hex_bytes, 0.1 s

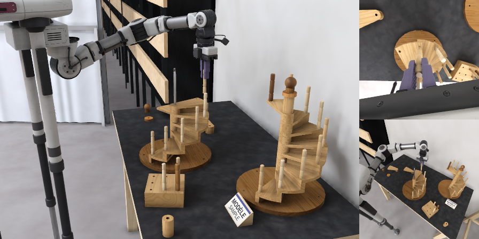R 101 396 1517, 1 100 1, 47 0 -88, 12. Base. Camera 746, 0 36 93, 100 0 0

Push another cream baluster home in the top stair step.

8047F987B800800800FF3800800800
